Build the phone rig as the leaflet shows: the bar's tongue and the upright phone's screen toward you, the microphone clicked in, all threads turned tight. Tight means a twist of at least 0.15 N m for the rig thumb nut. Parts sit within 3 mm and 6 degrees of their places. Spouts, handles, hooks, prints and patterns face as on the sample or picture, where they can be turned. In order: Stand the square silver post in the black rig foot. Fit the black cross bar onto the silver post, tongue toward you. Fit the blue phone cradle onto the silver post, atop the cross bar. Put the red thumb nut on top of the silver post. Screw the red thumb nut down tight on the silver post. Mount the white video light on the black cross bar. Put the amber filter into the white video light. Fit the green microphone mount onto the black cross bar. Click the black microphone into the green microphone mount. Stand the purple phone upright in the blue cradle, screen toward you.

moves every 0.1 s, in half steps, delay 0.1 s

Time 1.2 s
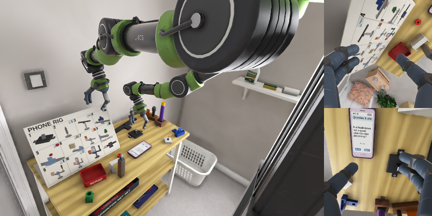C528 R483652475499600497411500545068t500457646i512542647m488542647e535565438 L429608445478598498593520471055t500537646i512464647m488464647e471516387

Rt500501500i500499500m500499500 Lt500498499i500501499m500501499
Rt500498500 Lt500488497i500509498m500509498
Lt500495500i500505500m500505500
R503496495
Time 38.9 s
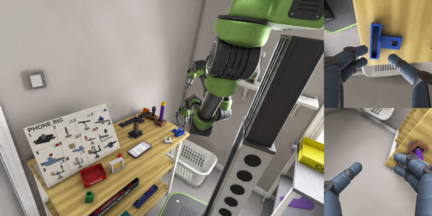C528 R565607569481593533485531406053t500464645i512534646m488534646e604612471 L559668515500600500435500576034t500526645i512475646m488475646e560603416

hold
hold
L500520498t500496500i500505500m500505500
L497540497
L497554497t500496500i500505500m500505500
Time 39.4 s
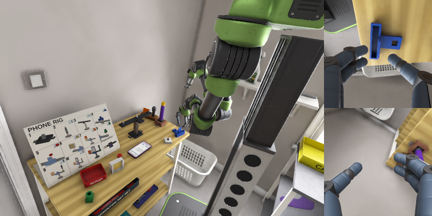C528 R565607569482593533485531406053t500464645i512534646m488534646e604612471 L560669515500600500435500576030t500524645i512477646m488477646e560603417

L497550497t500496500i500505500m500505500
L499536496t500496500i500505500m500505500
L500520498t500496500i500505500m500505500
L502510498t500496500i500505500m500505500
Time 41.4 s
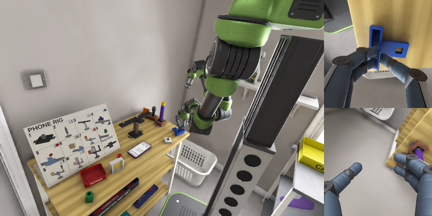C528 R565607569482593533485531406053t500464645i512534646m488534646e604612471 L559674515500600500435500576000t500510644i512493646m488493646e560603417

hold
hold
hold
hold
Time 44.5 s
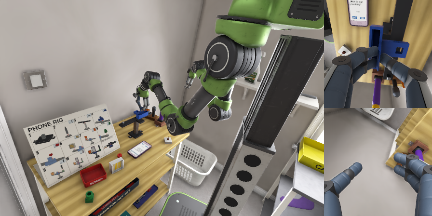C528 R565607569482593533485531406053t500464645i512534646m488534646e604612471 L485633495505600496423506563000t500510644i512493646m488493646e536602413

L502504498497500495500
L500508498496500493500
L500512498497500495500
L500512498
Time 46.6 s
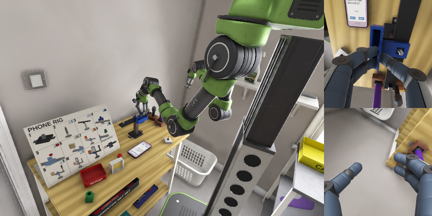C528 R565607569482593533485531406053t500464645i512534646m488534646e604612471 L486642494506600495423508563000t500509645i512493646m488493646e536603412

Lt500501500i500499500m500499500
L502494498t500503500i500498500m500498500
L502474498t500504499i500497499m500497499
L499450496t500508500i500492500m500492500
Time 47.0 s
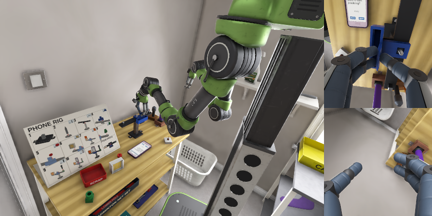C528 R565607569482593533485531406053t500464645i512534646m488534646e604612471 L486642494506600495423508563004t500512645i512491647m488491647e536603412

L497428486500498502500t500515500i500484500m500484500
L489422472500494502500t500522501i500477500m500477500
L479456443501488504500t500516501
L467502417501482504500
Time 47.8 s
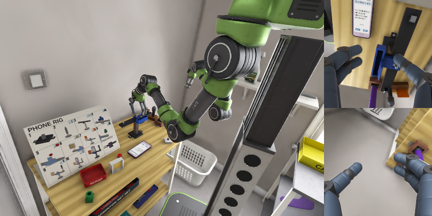C528 R565607569482593533485531406053t500464645i512534646m488534646e604612471 L479637480504600496416505554053t500536646i512466646m488466646e537606404

L460588396501478504500
L458590397501478504500
L458592399501478504500
L457594403501480504500
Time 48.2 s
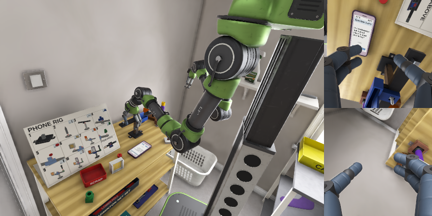C528 R565607569482593533485531406053t500464645i512534646m488534646e604612471 L471652463503600498409504542053t500536646i512465646m488465646e542610391

L456596407503480503500
L457598411503482503500
L461596421503484503500
L469590435503486503500
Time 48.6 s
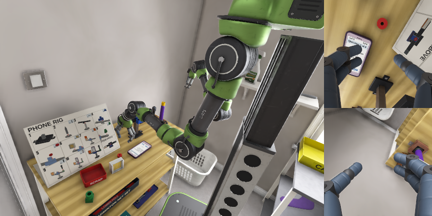C528 R565607569482593533485531406053t500464645i512534646m488534646e604612471 L464667449502600499405502532053t500536646i512465646m488465646e545611386

L480576455
L490562474
L497540486
L501522494
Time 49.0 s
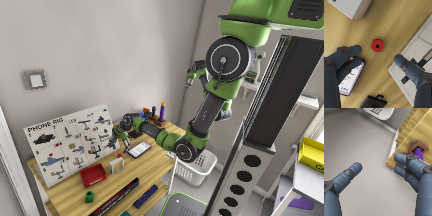C528 R565607569482593533485531406053t500464645i512534646m488534646e604612471 L461679442501600500404501528053t500536646i512465646m488465646e545611385

hold
hold
hold
hold
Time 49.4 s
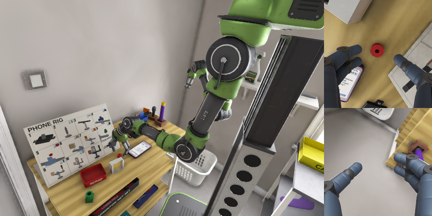C528 R565607569482593533485531406053t500464645i512534646m488534646e604612471 L461681442500600500404500528053t500536646i512465646m488465646e545611385

L502516500500500502500t500492500i500508500m500508500
L502532502t500488500i500512500m500512500
L502540502t500488500i500512500m500512500
L502538500t500488500i500512500m500512500
L502526500t500488500i500512500m500512500
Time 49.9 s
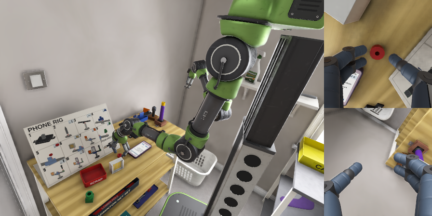C528 R565607569482593533485531406053t500464645i512534646m488534646e604612471 L461685442500600500404500528030t500524646i512477646m488477646e544611385

L502516498t500489500i500511500m500512500
Lt500497498i500501499m500502499
Lt500492496i500504497m500505497
L502506498t500487494i500508496m500508496
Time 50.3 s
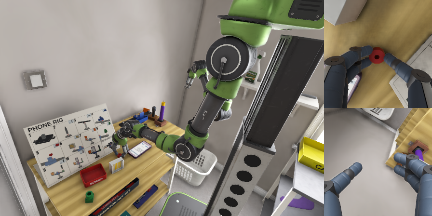C528 R565607569482592533485531406053t500464645i512534646m488534646e604612471 L461687442499600500404499528019t500519647i512483647m488482648e544611385

Lt500488495i500508497
Li500509498m500510497
Lt500489496
hold
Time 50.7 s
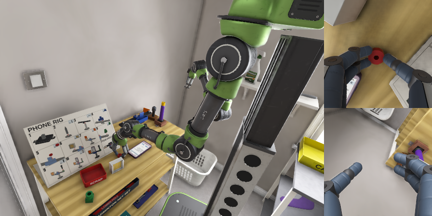C528 R565607569482593533485531406053t500464645i512534646m488534646e604612471 L460687442500600500404500528018t500517645i512482646m488482646e544611386

hold
L503494497
L503482497
L503466497
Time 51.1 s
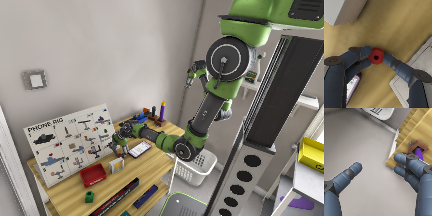C528 R565607569482593533485531406053t500464645i512534646m488534646e604612471 L461687442500600500404500528018t500517645i512482646m488482646e544611385

L502454500
L502462500
hold
L502490498
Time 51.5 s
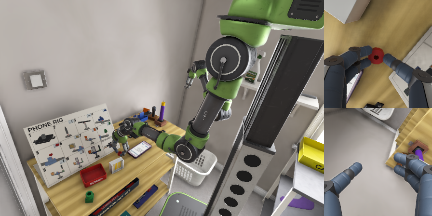C528 R565607569482593533485531406053t500464645i512534646m488534646e604612471 L461682442499600500404499528018t500517645i512482647m488482646e545611385

hold
Li500510496
hold
L502496500500496500500
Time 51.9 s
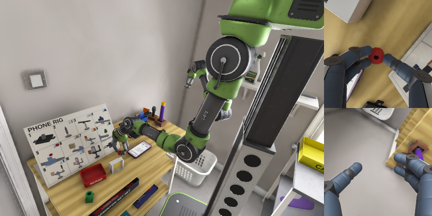C528 R565607569482593533485531406053t500464645i512534646m488534646e604612471 L461681442500600500404500528017t500517645i512482646m488482646e545611385

L503490505505482495500
L507480513511466487500
L509468522520444479500
L513458530525426474500
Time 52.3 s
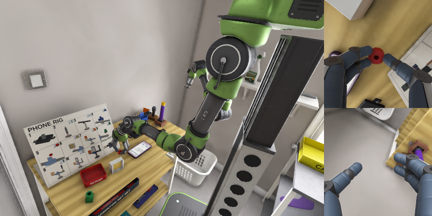C528 R565607569482593533485531406053t500464645i512534646m488534646e604612471 L461680443502600502402501521017t500517645i512482646m488482646e545611385

L514452536528414471500
L517450537530408471500
L515446540530406471500
L515446540530404469500
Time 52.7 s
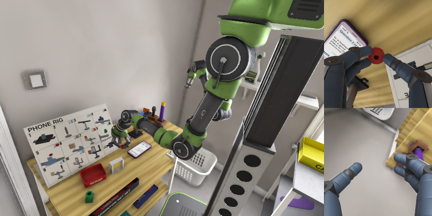C528 R565607569482593533485531406053t500464645i512534646m488534646e604612471 L464674448512597519403516481017t500517645i512482646m488482646e542610387

L513446540528402469500
L513446540528402469500
L511446540528402471500
L511446540528402471500
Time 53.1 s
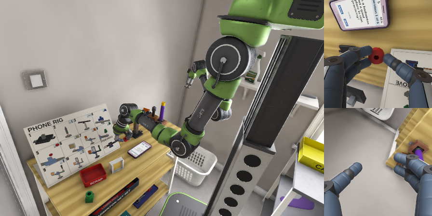C528 R565607569482593533485531406053t500464645i512534646m488534646e604612471 L466664456511590543433539437017t500517645i512482646m488482646e539610389

L511446540526402471500
L509446541526400469500
L507448541524400470500
L505450542524400470500
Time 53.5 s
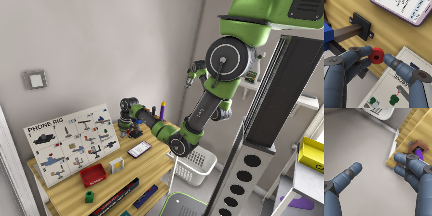C528 R565607569482593533485531406053t500464645i512534646m488534646e604612471 L467656463497582558479556420017t500517645i512482646m488482646e539610390

L505452542522400470500
L504454542522400470500
L504456542520400469500
L502458543518400469500
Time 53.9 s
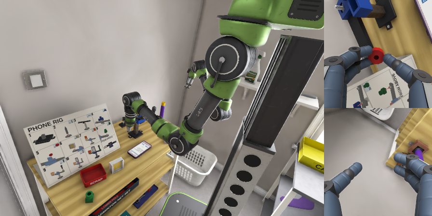C528 R565607569482593533485531406053t500464645i512534646m488534646e604612471 L468649470477576560530564430017t500517645i512482646m488482646e538609392

L502460545515400468500
L502462543513398466500
L502464545512398464500t500490497m500511496
L504466544512400462500
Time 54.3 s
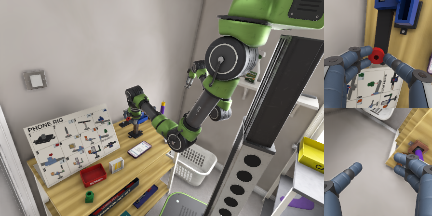C528 R565607569482593533485531406053t500464645i512534646m488534646e604612471 L467643476462577551567561458017t500517645i512482646m488482646e537608395

L506468544509400461500
L508470543509402461500
L510474545509402459500
L512480544507402459500
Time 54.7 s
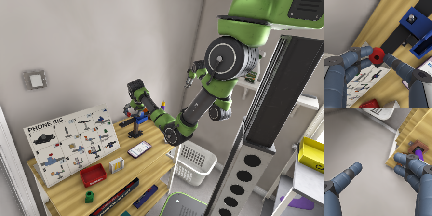C528 R565607569482593533485531406053t500464645i512534646m488534646e604612471 L468638483455583533588547503018t500518645i512483646m488483646e533606402

L515484546507402459500
L519490547507402459500
L521494546507402459500
L525500548507402457500
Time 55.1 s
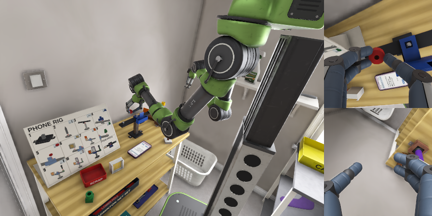C528 R565607569482593533485531406053t500464645i512534646m488534646e604612471 L470636491463592511579525555018t500518645i512483646m488483646e529602410

L527502547505402458500
L527508545505404458500
L526512541506410462500
L525520535506420466500
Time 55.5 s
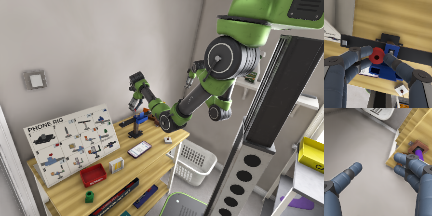C528 R565607569482593533485531406053t500464645i512534646m488534646e604612471 L473637497480598500550511586018t500518645i512483646m488483646e527599414

L518528525504440474500
L513534511502462483500
L507526505502480491500
L504516499
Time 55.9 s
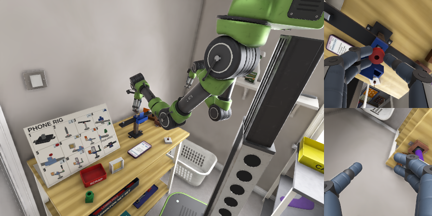C528 R565607569482593533485531406053t500464645i512534646m488534646e604612471 L477641502496600497517504598018t500518645i512483646m488483646e526598417

hold
hold
hold
hold
